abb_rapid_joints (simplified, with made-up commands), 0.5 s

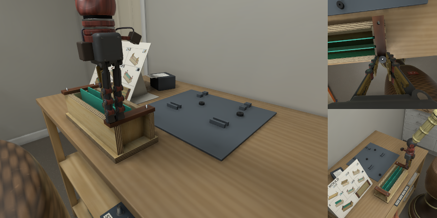R joints -29 -7 43 116 0 28 -150, 355 183 139, 0 0 -100, -1 -100 0, 24. Torso joints 309. Base. Camera 183 -218 325, 59 70 -40, 76 -65 -1
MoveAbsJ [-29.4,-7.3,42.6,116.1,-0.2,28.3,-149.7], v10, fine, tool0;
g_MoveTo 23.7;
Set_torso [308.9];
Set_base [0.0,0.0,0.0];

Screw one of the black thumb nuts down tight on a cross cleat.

MoveAbsJ [-29.4,-6.6,42.5,115.8,0.2,27.9,-80.2], v10, fine, tool0;
g_MoveTo 0.0;
Set_base [0.0,0.1,0.0];
